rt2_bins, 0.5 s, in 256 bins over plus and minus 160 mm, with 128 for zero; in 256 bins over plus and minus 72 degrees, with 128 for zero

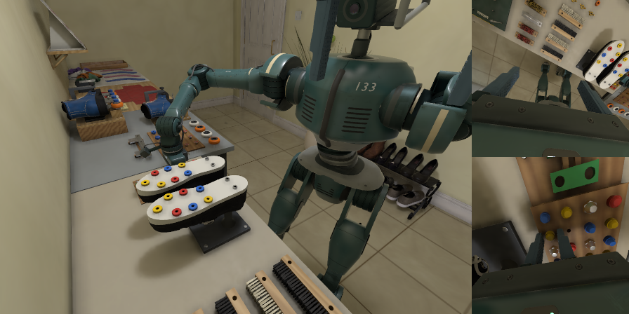R 386 -387 33, 0 1 -100, -27 -96 -1, 26. L 470 152 481, 0 0 -100, 0 -100 0, 110. Base. Camera 728 203 527, -63 -58 -52, -68 74 1

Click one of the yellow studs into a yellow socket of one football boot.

0 128 128 128 128 128 128 255 128 128 128 128 128 128 0 128 128 128
